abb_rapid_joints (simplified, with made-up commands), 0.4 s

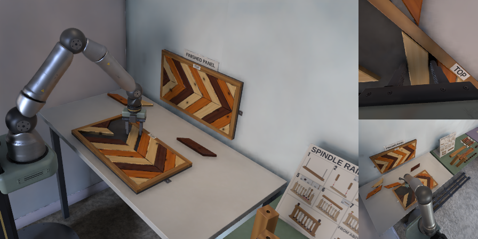R joints 12 32 -1 109 1 39 -57, 516 -108 17, 0 0 -100, 70 -72 0, 53. Torso joints 452. Base. Camera -310 -1264 888, 61 62 -49, 74 -67 6
MoveAbsJ [12.3,31.9,-0.6,109.0,0.6,39.3,-57.5], v10, fine, tool0;
g_MoveTo 53.3;
Set_torso [451.6];
Set_base [0.0,0.0,0.0];

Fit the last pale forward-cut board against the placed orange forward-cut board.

MoveAbsJ [6.5,28.3,-5.7,114.5,-5.5,29.6,-51.0], v60, fine, tool0;
Set_base [0.0,0.1,0.0];
